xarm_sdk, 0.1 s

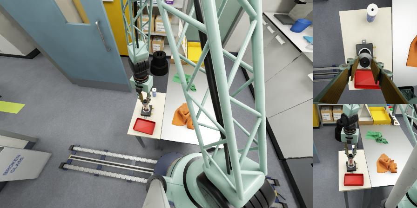R 482 379 186, 0 0 -100, -21 -98 0, 42. Camera 48 220 870, 52 8 -85, 15 -99 0
arm.set_servo_cartesian([482.2, 378.8, 186.0, -179.8, 0.1, -12.0])
arm.set_gripper_position(202)

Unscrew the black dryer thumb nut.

arm.set_servo_cartesian([482.4, 378.9, 186.0, -179.8, 0.1, -32.5])
